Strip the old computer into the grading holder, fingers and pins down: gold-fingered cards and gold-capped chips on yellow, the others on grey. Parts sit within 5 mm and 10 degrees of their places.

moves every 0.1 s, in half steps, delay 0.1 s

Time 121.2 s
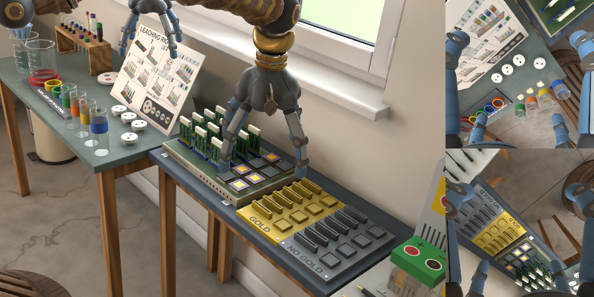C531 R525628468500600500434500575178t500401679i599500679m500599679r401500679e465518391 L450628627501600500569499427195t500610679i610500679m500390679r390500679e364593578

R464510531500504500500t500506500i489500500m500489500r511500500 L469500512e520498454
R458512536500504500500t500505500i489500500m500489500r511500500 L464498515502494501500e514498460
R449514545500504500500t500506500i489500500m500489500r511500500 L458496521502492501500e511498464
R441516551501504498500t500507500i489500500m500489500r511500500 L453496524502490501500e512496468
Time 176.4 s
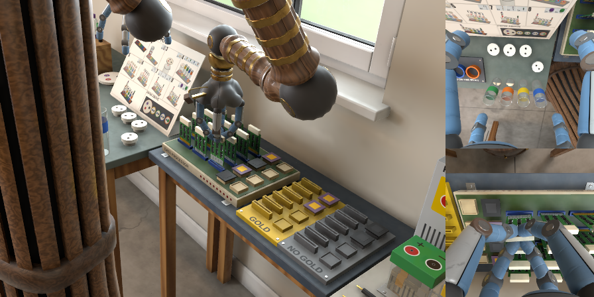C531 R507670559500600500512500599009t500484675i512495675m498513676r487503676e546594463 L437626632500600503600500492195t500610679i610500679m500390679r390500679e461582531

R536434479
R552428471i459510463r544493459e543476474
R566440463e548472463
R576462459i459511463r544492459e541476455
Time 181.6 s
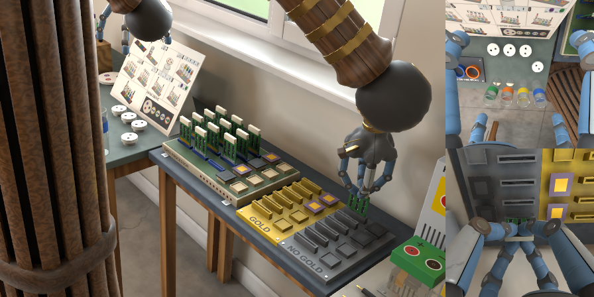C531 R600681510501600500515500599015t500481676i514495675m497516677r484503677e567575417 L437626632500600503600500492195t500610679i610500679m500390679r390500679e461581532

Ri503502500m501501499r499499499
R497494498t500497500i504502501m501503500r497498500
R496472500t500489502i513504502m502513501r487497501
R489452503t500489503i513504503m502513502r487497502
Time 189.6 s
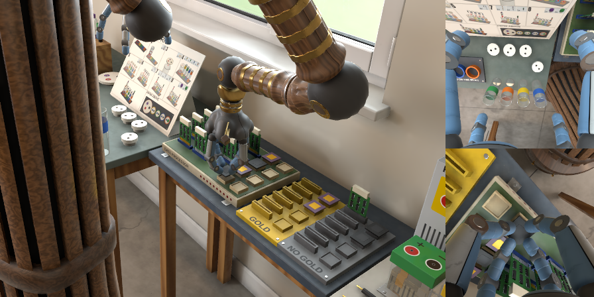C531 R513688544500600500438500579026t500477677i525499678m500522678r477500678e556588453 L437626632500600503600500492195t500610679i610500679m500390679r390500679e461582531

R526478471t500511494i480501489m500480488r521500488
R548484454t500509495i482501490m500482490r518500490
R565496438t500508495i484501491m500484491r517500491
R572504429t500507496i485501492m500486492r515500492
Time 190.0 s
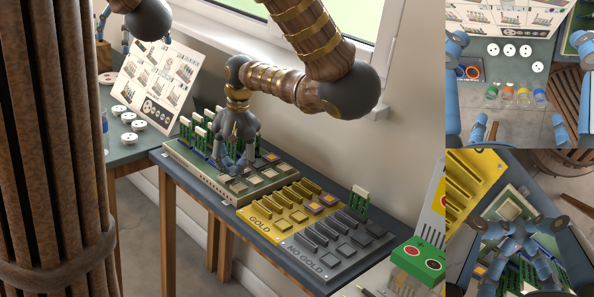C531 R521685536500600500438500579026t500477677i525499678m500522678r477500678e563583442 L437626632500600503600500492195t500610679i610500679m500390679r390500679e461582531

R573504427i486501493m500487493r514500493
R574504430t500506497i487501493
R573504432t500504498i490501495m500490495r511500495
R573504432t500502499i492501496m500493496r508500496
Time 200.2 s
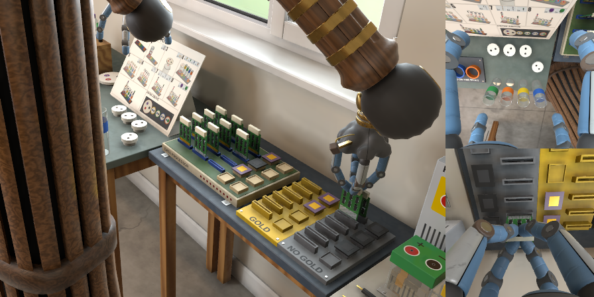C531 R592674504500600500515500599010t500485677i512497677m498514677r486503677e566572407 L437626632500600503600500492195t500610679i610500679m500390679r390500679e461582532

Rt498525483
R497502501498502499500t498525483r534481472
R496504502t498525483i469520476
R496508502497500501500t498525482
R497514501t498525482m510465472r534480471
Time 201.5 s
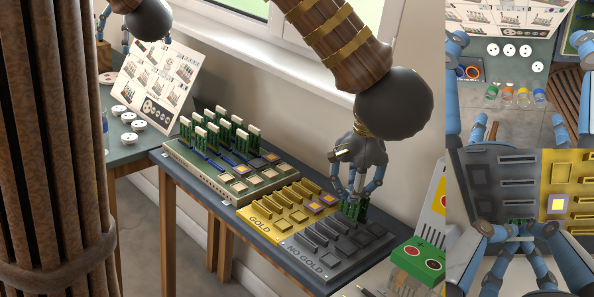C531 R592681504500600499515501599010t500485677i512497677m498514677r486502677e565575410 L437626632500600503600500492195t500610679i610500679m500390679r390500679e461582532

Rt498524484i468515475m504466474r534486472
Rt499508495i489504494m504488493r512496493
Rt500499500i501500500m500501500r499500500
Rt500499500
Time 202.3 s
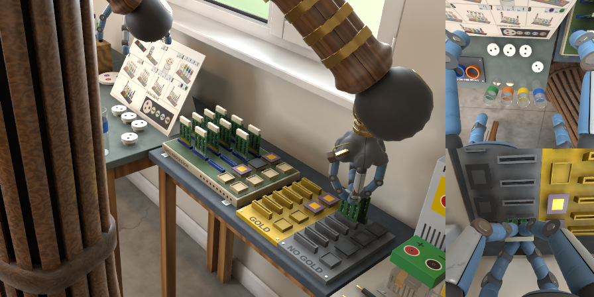C531 R592681504500600499516501599017t500482678i515496677m497517678r483504677e565575410 L437626632500600503600500492195t500610679i610500679m500390679r390500679e461582532

Rt500494501i510504502m502506501r492496501
R498498499t500498501i505502501r496498501
R498494499i501501501r499499501
R498480499r500500501
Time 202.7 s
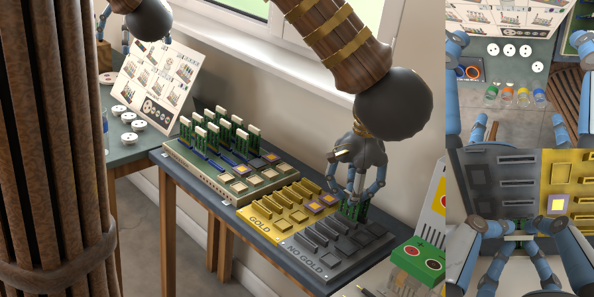C531 R592681504500600499516501599029t500475678i525500678m499523678r476500678e565575410 L437626632500600503600500492195t500610679i610500679m500390679r390500679e461582532

R496464500t500496500i503500500m500504500r496500500
R487452506t500494500i505500500m500506500r495500500
R476448516500498500500t500495500
R457464530500492500500r497500501
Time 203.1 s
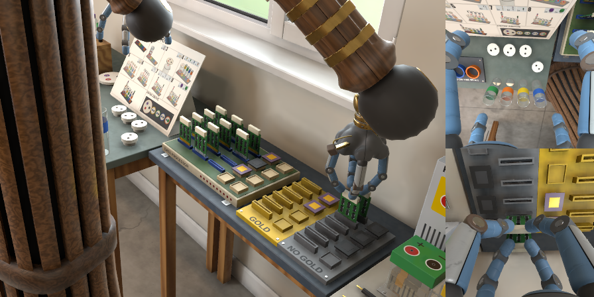C531 R590673505500600499515501599037t500471679i528500679m499528678r472500678e566573408 L437625631500600503600500492195t500610679i610500679m500390679r390500679e461582532

R438484542500486500500e511500532
R429498549500480500500
R428504550500476500500
R426506549500472500500
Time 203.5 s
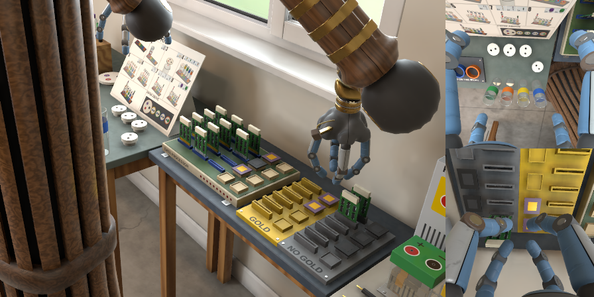C531 R577670515500600499503501600040t500470679i529500679m499530678r470500679e568574416 L437626632500600503600500492195t500610679i610500679m500390679r390500679e461582532

R428506550500470500500
R426506549502470501500
R426506549502468501500
R426506549500466500500
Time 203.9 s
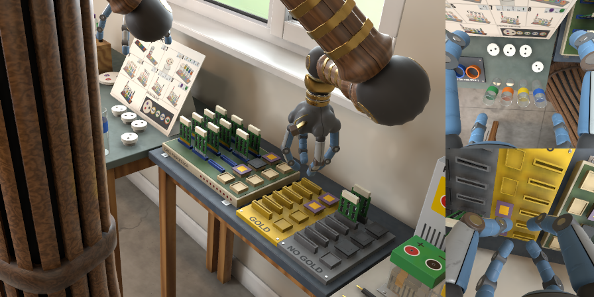C531 R561672526500600499480501598040t500470679i529500679m499530678r470500679e569576427 L437626632500600503600500492195t500610679i610500679m500390679r390500679e461582531

R426508549500468500500
R428508550502470501500
R428506550502470501500
R426506549502472501500
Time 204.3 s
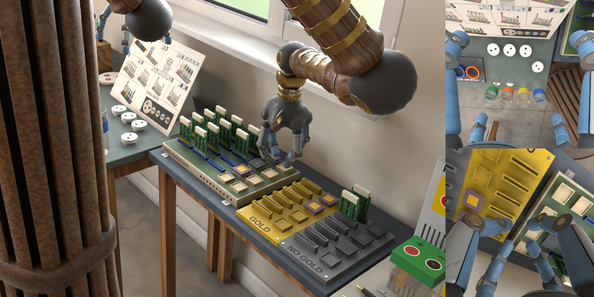C531 R548674536500600499459501591040t500470679i529500679m499530678r470500679e569577438 L437626632500600503600500492195t500610679i610500679m500390679r390500679e461582531

R427508548500476500500e491506569
R430510547501478498500
R434516545503482499500
R451534531502490501500
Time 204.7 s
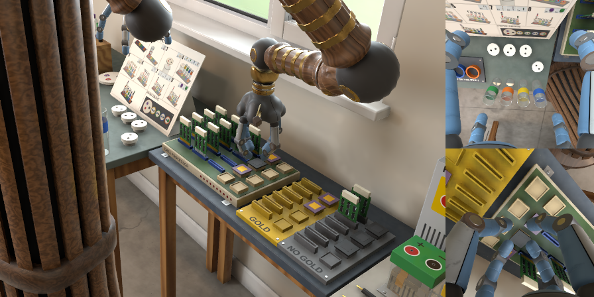C531 R530677549500600499440501580040t500470679i529500679m499530678r470500679e565580457 L437626632500600503600500492195t500610679i610500679m500390679r390500679e461582531

R471552518
R486550508
R495540501
R498520499
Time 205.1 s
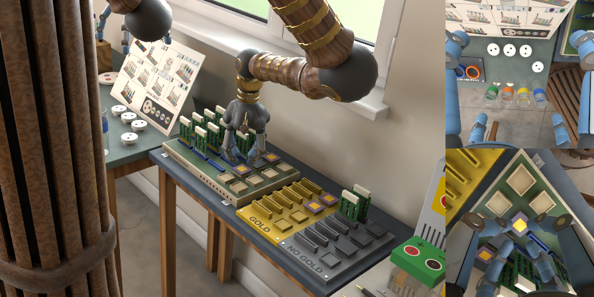C531 R525686553500600499438500578040t500470679i529500679m499530678r470500679e561583461 L437626632500600503600500492195t500610679i610500679m500390679r390500679e461582531

R498504499
hold
hold
R498508499
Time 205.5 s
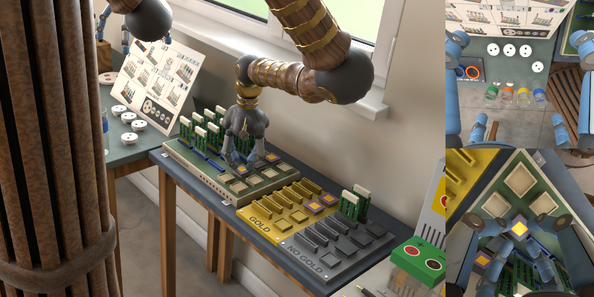C531 R525689553500600500438500578040t500470679i529500679m499530678r470500679e560584461 L437626632500600503600500492195t500610679i610500679m500390679r390500679e461582531

R499516497
R499516497
R498512499
hold
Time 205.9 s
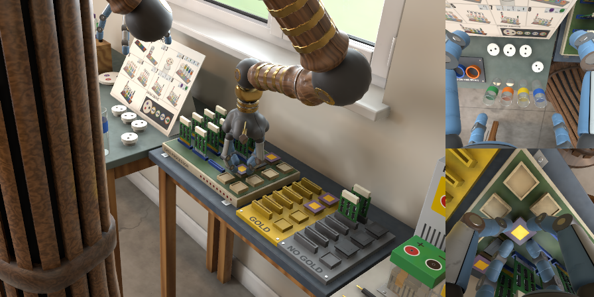C531 R525692553500600500438500579040t500470679i529500679m499530678r470500679e559585461 L437626632500600503600500492195t500610679i610500679m500390679r390500679e461582531

R498500499
Rt500503500i497500500m501498501r503500500
Rt500505500i495500500m501496500r505500500
Ri500501500r506500500
Rt500501499i498500499m500499499r502500499
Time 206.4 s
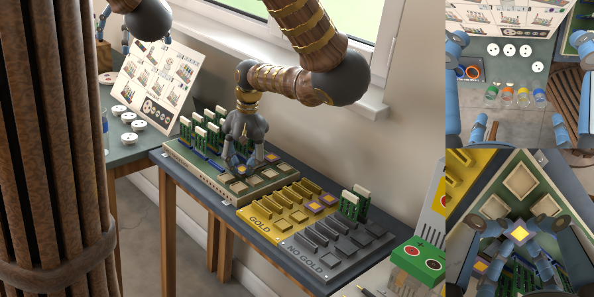C531 R525692552500600500438500579036t500473679i529500679m500528679r473500680e558585461 L437626632500600503600500492195t500610679i610500679m500390679r390500679e461582531

Rt500505497i491500495m500492496r509500495
hold
Rt500506498i491500497
R498500499i493500498m500495499r507500498
Rt500503499i492500497m500493498r507500497
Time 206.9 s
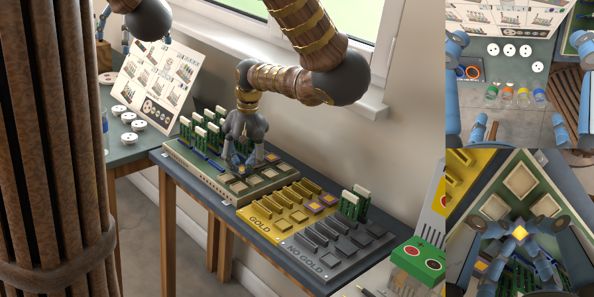C531 R525692553500600500438500579028t500477677i525500678m500524677r476500677e558585461 L437626632500600503600500492195t500610679i610500679m500390679r390500679e461582531

Rt500503499i491500496m500493497r509500496
Rt500504498i490501495m500492496r510500495
Ri488501495m500491495r511501495
R498500499t500505497i487501494m500489495r512501494
Rt500506497i486501494m500488494r513501494
Ri485501493m500487494r514501493
Rt500508496i484501492m500486493r516501492
Ri483501491m500485492r517501491
Rt500509495i482501490m500484491r518501490
Rt500510495i481501490m500483491r519501490
Rt500511494i479501489m500482490r520501489
Ri478501488m500481489r521501488
R498498499t500512493i477501487m500480488r522501487
Rt500513493i476501487m500478488r523501487
Rt500514492i475501486m500477487r524501486
R499496497i474501485m500476486r525501485
Rt500515491i473501484m500475485r526501484
R498494499t500516490i472501483m500474484r527501483
Rt500517490i471501482m500473483r528501482
R498492499i470501481m500472482r529501481
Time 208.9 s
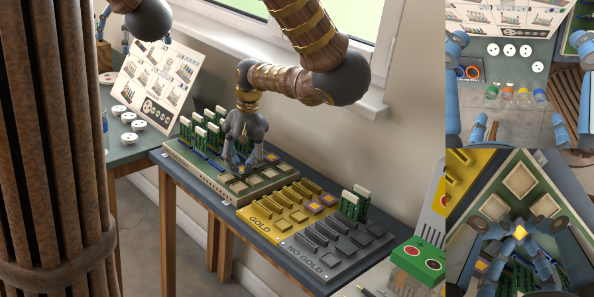C531 R525692553500600500438500578026t500478677i525499678m500523678r476499678e558585461 L437626632500600503600500492195t500610679i610500679m500390679r390500679e461582531

R498490499t500518489i469501481r530501481
Rt500519488i468501479m500470480r531501480
R498496499
R498494499
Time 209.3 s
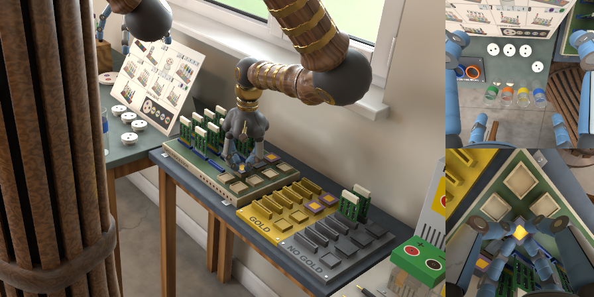C531 R525691553500600500438500579026t500478677i525499678m500523678r476499678e559585461 L437625631500600503600500492195t500610679i610500679m500390679r390500679e461582531

R498494499
R498492499
R498490499
R498488499
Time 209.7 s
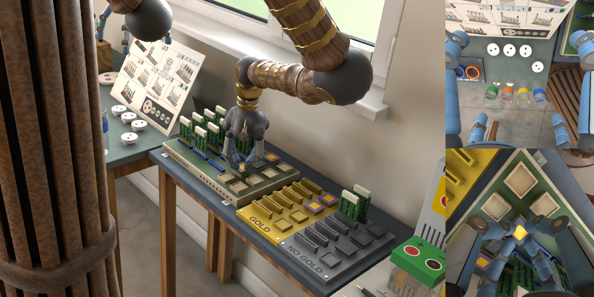C531 R525690553500600500438500578026t500478677i525499678m500523678r476499678e559584460 L437626632500600503600500492195t500610679i610500679m500390679r390500679e461582531

R498488499
hold
hold
hold
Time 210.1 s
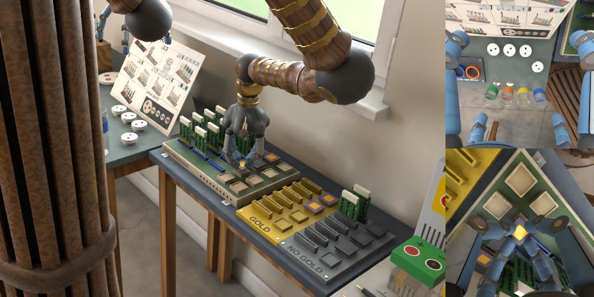C531 R525688553500600500438500579026t500478677i525499678m500523678r476499678e560584460 L437626632500600503600500492195t500610679i610500679m500390679r390500679e461582531

R505486487t500515491i473501484m500475485r526501484
R519476472t500512493i477501487m500479488r523501487
R536486451t500510494i480501489m500482490r520501489e528482456
R551500435t500509495i482501490m500484491r517501491e531480444
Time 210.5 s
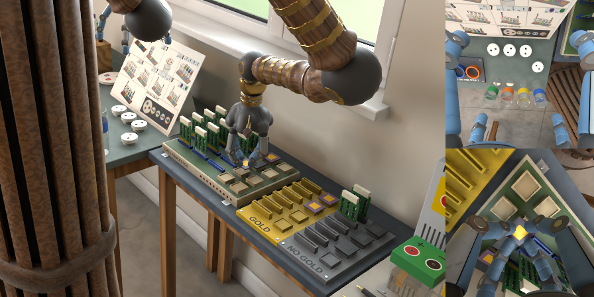C531 R528685549500600500438500578026t500478677i525499678m500523678r476499678e562583457 L437626632500600503600500492195t500610679i610500679m500390679r390500679e461582531

R556506426t500508496i484501492m500486492r516501492e527478435
R557506424t500507496i485501492m500487493r515501493e525476434
R556508426m500488493r514501493
R556508426t500506497i486501493m500489494r513501493
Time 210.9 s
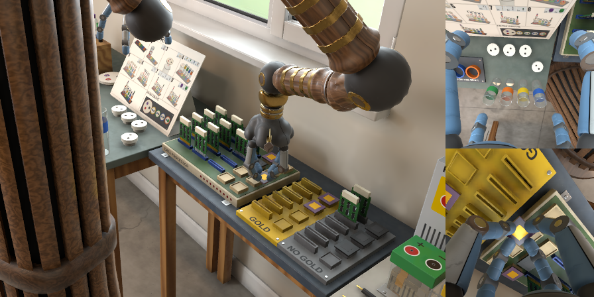C531 R542687530500600501438499578026t500478677i525499678m500523678r476499678e569576437 L437626631500600503600500492195t500610679i610500679m500390679r390500679e461582531

R557506427i487501493
R556506426r512501494
R555508428t500505497i487501494
R552510433
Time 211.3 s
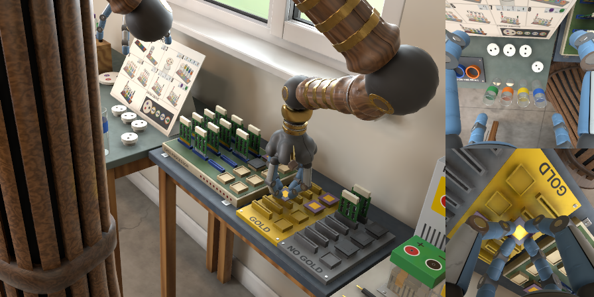C531 R555689514500600500438500578026t500478677i525499678m500523678r476499678e573570423 L437626632500600503600500492195t500610679i610500679m500390679r390500679e461582532

R535520453i488501494m500490494
R518526474
R506518490
Rm500490495
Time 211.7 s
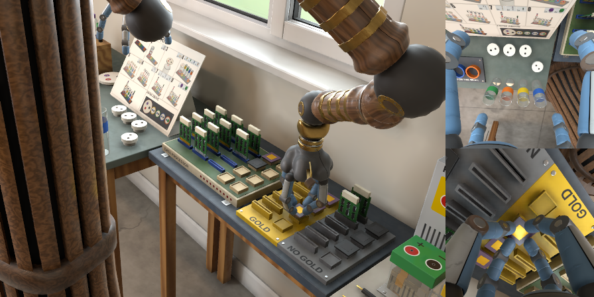C531 R561694506500600500438500578027t500477677i525499678m500523677r476499678e573569418 L437626632500600503600500492195t500610679i610500679m500390679r390500679e461582532

R496498500
hold
Rm500491495r511501494
R498502499t500504498i490501495m500492496r510501495
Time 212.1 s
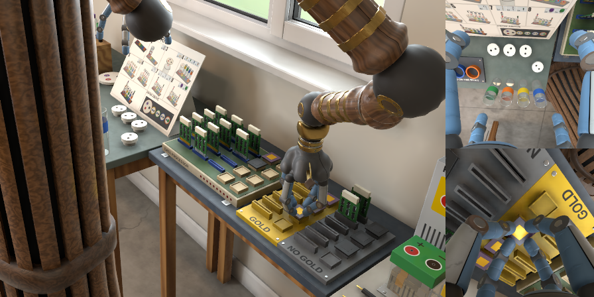C531 R561694506500600500438500578027t500478677i525499678m500523677r476499678e573569418 L437626632500600503600500492195t500610679i610500679m500390679r390500679e461582532

R498506499t500503498r509501495
R497508501t500503499i491501496m500493497r509501496
R497506501r508501496
R498502499i492501496m500494497
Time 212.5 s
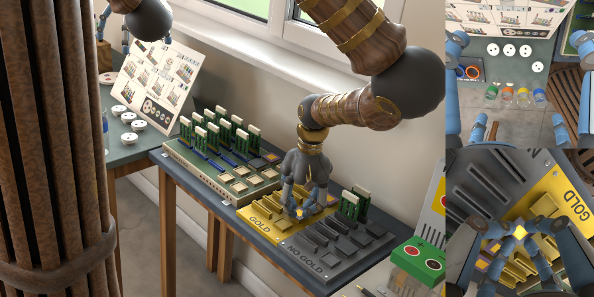C531 R561696507500600500438500578027t500477677i525499678m500523677r476500678e572570419 L437626632500600503600500492195t500610679i610500679m500390679r390500679e461582532

Rt500502499i493501497m500496498r506500497
Rt500501499i494500497m500497498r505500498
hold
hold
Rt500499500i497501498m500499499r503501498
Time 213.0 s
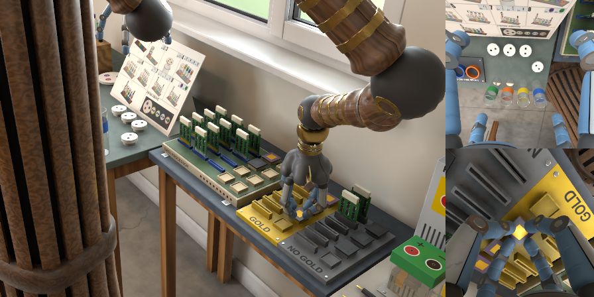C531 R561696506500600500438500578027t500477677i525499678m500523677r476499678e572570419 L437626632500600503600500492195t500610679i610500679m500390679r390500679e461582532

Rt500496501i501501500m500503501r498501500
Rt500494502i504501501m500505502r496501501
R496494500t500497502i502500501m500503502r498500501
R492476505t500502500i496500499m500497499r504500499
R489458514500502500500t500502500i499500500m500499500r501500500
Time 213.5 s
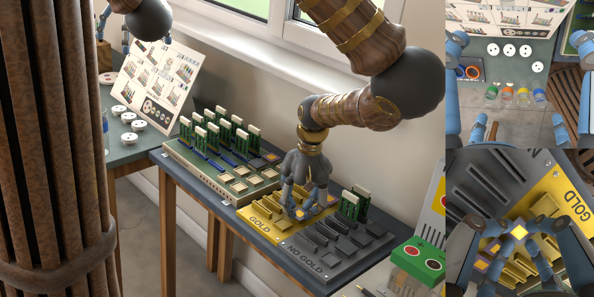C531 R561695507500600500438500579035t500472679i527500679m500527679r473500679e572569419 L437626632500600503600500492195t500610679i610500679m500390679r390500679e461582532

R476454540500508500500t500503499i497500499m500496499r503500499
R462458568500516500500t500500501i502500501m500501501r498500501
R453460584500524500500
R451462587500528500500
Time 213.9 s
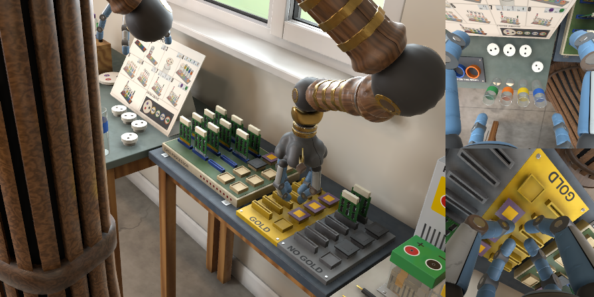C531 R555685518500600500445500584030t500475679i525500678m500524678r475500678e572572426 L437625631500600504600500492195t500610679i610500679m500390679r390500679e461582532

R450464589500530500500
R451464587501532498500t500500499
R450464584501534498500
R451462587501536498500
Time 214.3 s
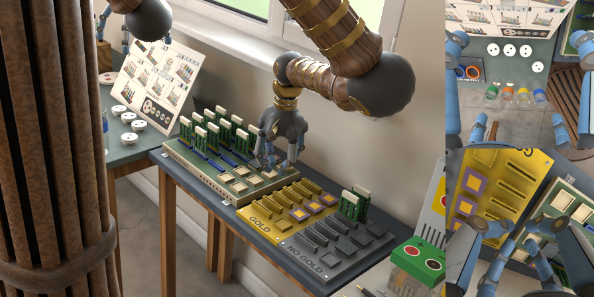C531 R544677538500600500467500595032t500474679i526500679m500525679r474500679e565581441 L437626632500600503600500492195t500610679i610500679m500390679r390500679e461582531

R450462589500536500500
R451466587501534498500e468520586
R450472589501530498500e468512588
R451480587501528498500e466510589
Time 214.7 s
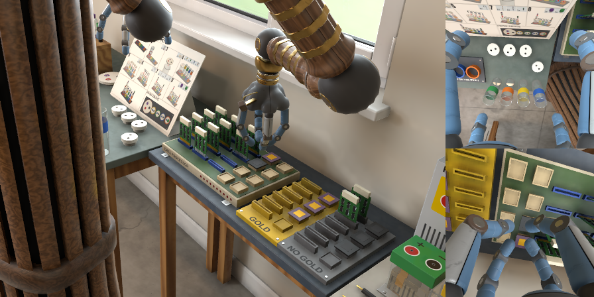C531 R534670558500600499494501600032t500474679i526500679m500525679r474500679e558586460 L437626632500600504600500492195t500610679i610500679m500390679r390500679e461582531

R454502577503524499500e464508581
R462522564503520499500
R477536535
R491540511503502499500
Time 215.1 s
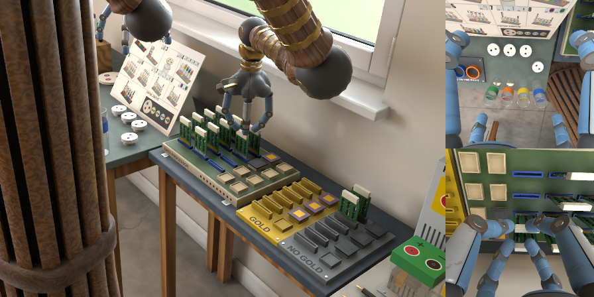C531 R525672574500600499512501599032t500474679i526500679m500525679r474500679e550587475 L437626632500600503600500492195t500610679i610500679m500390679r390500679e461582531

R500524500
R501506498
hold
hold
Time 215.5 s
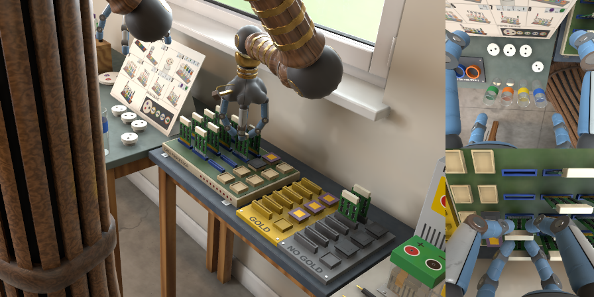C531 R525676574500600499512501599032t500474679i526500679m500525679r474500679e549588475 L437626632500600503600500492195t500610679i610500679m500390679r390500679e461582531

Rt500502500i497500500m500497500r503500500
Rt500504500i495500500m500495500r505500500
Rt500504500i495500500m500495500r505500500
Rt500504500i495500500m500495500r505500500
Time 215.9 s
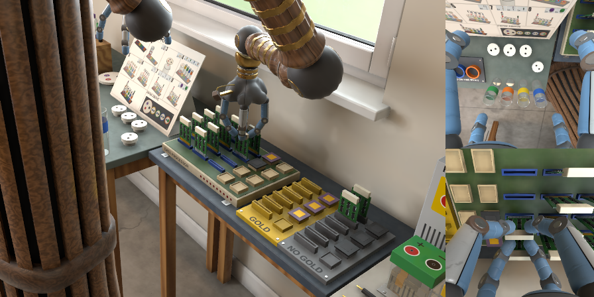C531 R525676574500600500512500599026t500477679i523500679m500522679r477500679e549588474 L437626632500600503600500492195t500610679i610500679m500390679r390500679e461582531

Rt500504500i495500500m500495500r505500500
Rt500504501i494500500m500494500r505500500
Rt500499500i499500499m500499499r506500499
Rt500507496i488500494m500488494r511500494
